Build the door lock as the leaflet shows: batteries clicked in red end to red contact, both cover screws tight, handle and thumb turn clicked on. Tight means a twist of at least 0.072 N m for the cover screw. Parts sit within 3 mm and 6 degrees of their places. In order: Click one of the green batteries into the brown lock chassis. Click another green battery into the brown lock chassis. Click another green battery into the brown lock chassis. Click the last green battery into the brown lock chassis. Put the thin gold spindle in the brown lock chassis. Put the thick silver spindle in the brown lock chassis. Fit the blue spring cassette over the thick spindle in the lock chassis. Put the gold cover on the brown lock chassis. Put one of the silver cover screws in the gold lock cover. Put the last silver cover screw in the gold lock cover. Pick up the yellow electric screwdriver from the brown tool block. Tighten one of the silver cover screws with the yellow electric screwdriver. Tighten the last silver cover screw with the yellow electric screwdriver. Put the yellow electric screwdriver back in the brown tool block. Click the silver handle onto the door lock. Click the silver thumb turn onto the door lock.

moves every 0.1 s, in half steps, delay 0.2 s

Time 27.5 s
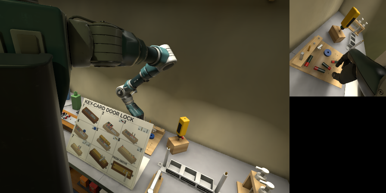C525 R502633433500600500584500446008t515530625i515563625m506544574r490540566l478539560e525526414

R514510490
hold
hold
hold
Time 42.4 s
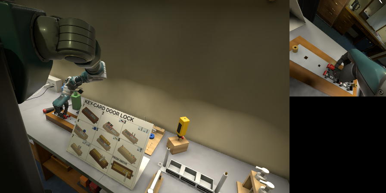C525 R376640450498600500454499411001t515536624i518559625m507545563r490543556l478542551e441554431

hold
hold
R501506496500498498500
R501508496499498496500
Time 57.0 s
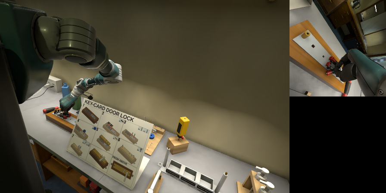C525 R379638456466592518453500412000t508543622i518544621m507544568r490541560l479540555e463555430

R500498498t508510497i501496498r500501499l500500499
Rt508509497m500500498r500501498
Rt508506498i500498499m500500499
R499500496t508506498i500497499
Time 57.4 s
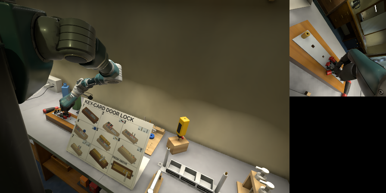C525 R379638456466592518453500412000t509545621i519544622m507544566r490542559l478541553e463555430

Rt507507498i500496499
Rt508504499i500499500m500500502r500499501l500500501
Rt507494501i498510502m500499505r500499505l501499502
Rt506487503i497518503m500499508r500499504l501499506
Rt506486503i497519504m500500507l500499505
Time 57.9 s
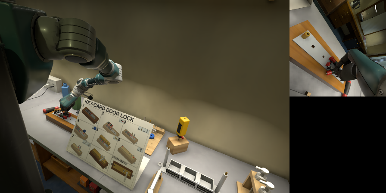C525 R380638456466592518453500412000t508544622i518544622m507544566r490542558l478540554e463555430

Rt505490502r500500502
Ri499506501l500500502
Rr500500502
Rr500500502
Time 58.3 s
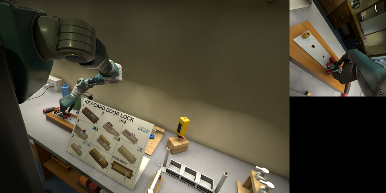C525 R380638456466592518453500412009t515530624i515564626m507544574r490541563l478539559e463555430

hold
Rr500499501
R497490497498500498500r500499501
R495478495497498497500t500501500i500498500
R493474495503490493500t501503499i501496499
R491474498506478492500t500501500i500498500
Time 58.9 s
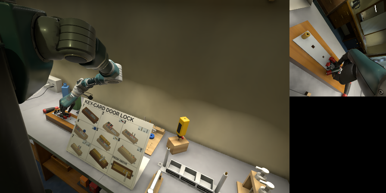C525 R380637456466593517453499412009t515530624i515564626m507544574r490540565l479539560e463554430

R487478499508470492500t500503499i500496499l500500499
R487482499510466492500t501510498i502490497m500499497r500501498l500500498
R489482498510464490500t500499500i500501500m500499500r499500500l501500500
R489482498510464490500t500499500i500500501
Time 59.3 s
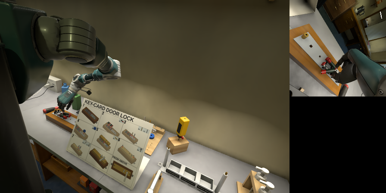C525 R378632456468594516467505406006t515532624i515561625m507544574r490540566l479539560e459550433

R487482499510464492500t499496502i498506502r500500501l500500501
R489484498510466492500i499503501
R489482498510466490500
R489482496510464490500i500501500
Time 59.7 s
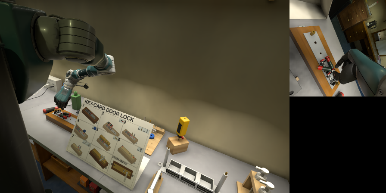C525 R376628456470594515497515401004t515533624i516560625m507543574r490540566l479539560e449545436

R487482497508464492500
R487484499508466492500
R489484498508466492500
R489484496508464492500
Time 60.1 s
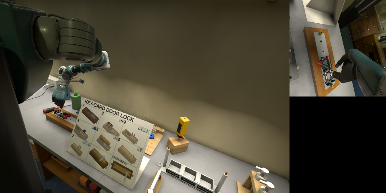C525 R373625455473595514525521405005t515532625i516561626m507543574r490540566l479539560e441540437

R487482497510464492500
R487482499510464492500
R487482499508464492500
R489484496508466490500
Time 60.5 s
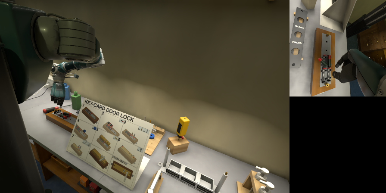C525 R372622455474596514547525415005t515532625i516561626m507543574r490540566l479539560e436537437

R489484496508466490500e472494494
R489482496506464492500e480506492
R491484496506464492500e484514491
R489484496506464492500e485518489
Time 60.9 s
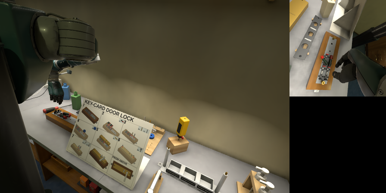C525 R369618455477596513569526433005t515533625i516561626m507543574r490540566l479539560e430534437

R489484496506464492500e485520489
R489486496508464492500e488516490
R489486496508464492500e488516490
R489484498506464492500
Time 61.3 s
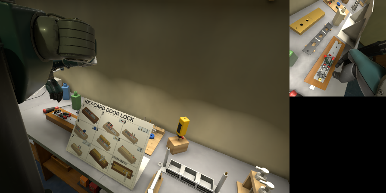C525 R367615455478597512586525456005t515533625i516561626m507543574r490540566l479539560e427538435

R489482498507464494500
R489482498507464494500e489500498
R489484498506464492500e493504495
R491486496506464492500
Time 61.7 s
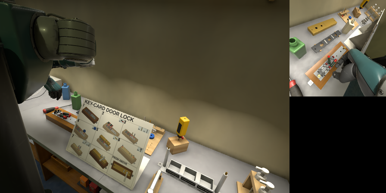C525 R365612455480597511596522483005t515533625i516561626m507543574r490540566l479539560e425538434

R489484498506464492500e496496499
R489484496505464495500e500500500
R493490495503476497500
hold
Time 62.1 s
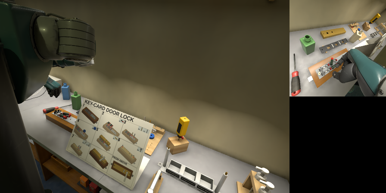C525 R363608455482598510598516514005t515533625i516561626m507543574r490540566l479539560e424538434

hold
R500498498
hold
R498494498500494498500
R496482499501478496500
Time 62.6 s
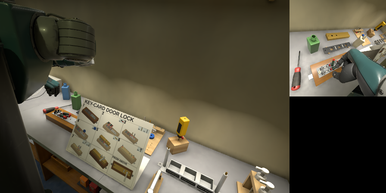C525 R362607455482598510596515521005t515533625i516561626m507543574r490540566l479539560e424537434

R498478498503466493500e509498504
R504492499503464493500e519514502
R508510498503464495500e522524499
R508514500505464495500e523516501
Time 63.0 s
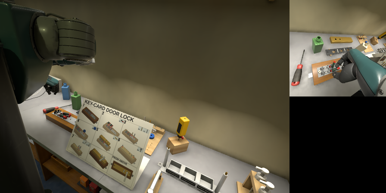C525 R362604455484598508592512538005t515533625i516561626m507543574r490540566l479539560e425536435

R510516498505464495500e518498506
R510514498505462495500e519486510
R508514498505462495500
R510514498505464495500
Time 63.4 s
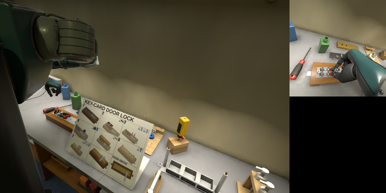C525 R364607455486599507578507562005t515533625i516561626m507543574r490540566l479539560e430539436

R510514498503464495500
R510514498503462495500
R508514498503462495500
R508514498503464495500
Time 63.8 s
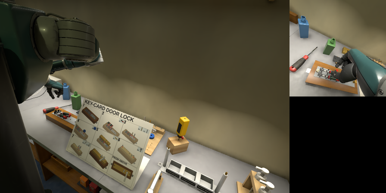C525 R366610455488599506557502582005t515533625i516561626m507543574r490540566l479539560e434536437

R510516498503464495500e530504504
R510516498503464493500e533506503
R510514498501462496500e528496504
R508514498501462496500
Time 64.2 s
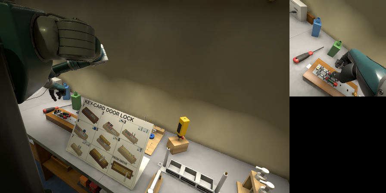C525 R369614455490599505532498595005t515533625i516561626m507543574r490540566l479539560e440535439

R508516498501464496500
R508514498501464496500
R508514498501462496500
R510514498503462495500
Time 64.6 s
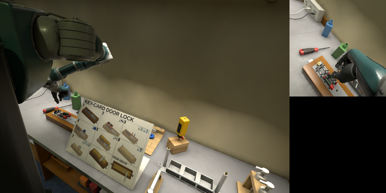C525 R371617455492600504504496600005t515533625i516561626m507543574r490540566l479539560e446533440

R510514498502462498500
R508514498502464498500
R508514498501464496500
R508516498499462496500
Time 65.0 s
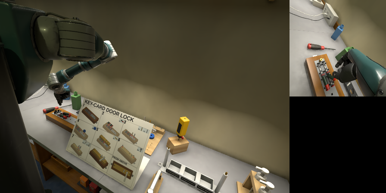C525 R373621456494600503472495596005t515533625i516561626m507543574r490540566l479539560e452530441

R508514498499462496500
R510514498499464496500e524500499
R510514498499464496500e536516494
R510516498500462498500e539522491
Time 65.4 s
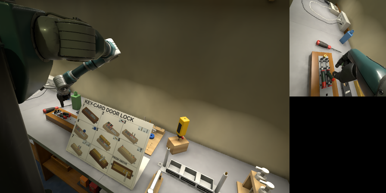C525 R375624455496600502449496586005t515533625i516561626m507543574r490540566l479539560e455528441

R508516498500462498500e537518492
R508516498499464496500e529518491
R508514498499464496500e521512493
R507512496500466498500e512502497
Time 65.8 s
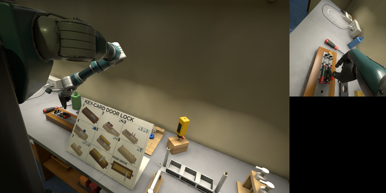C525 R377627456498600501427498568005t515533625i516561626m507543574r490540566l479539560e463531440

R505510497500472498500e502494502
R504508499500480498500e498492502
R502504500500488500500e497492503
R502502498500494500500
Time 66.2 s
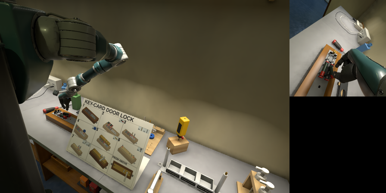C525 R379630456500600501413500550005t515533625i516561626m507543574r490540566l479539560e465532439

hold
hold
hold
R497502497e502508498
R497508497e503514495
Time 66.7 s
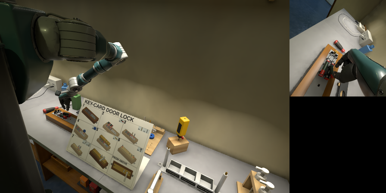C525 R379631456500600500411500546005t515533625i516561626m507543574r490540566l479539560e465531439

R499512496e503516495
R499510496e501516496
R499510496e501514496
R499510496e501514496
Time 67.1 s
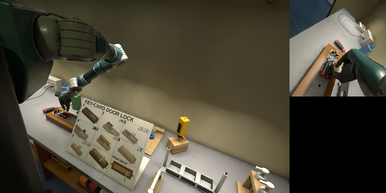C525 R379632455500600500411500546005t515533625i516561626m507543574r490540566l479539560e465533439

R499510496e501516496
R499510496e503516495
R499510496e505518493
R497508497498500500500e505516493
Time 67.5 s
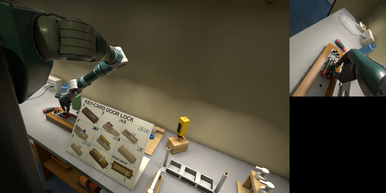C525 R379634455500600500411500546005t515533625i516561626m507543574r490540566l479539560e466536437

R497508497e499510496
R499512496e496508499
R499514496
R501516494i499503501
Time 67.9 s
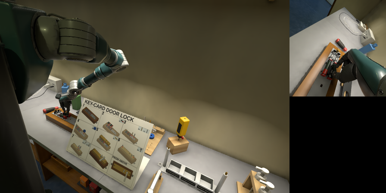C525 R379636455499600500411500546004t515533625i516560625m507543574r490540566l479539560e467539436

R503520493i499504501
R498500498500500500500i499506502
Ri499507502
hold
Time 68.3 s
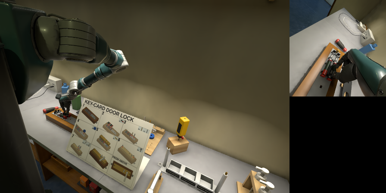C525 R379636456498600500411499546003t515532625i516558624m507543574r490540566l479539560e467540436

R499500496i500500499
Ri500498499
hold
hold
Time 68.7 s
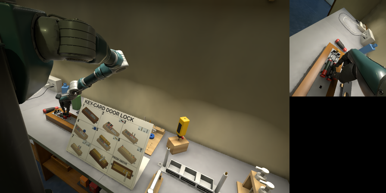C525 R378636456499600500411499546006t515532625i515563626m507543574r490540566l479539560e467540436

hold
hold
hold
hold
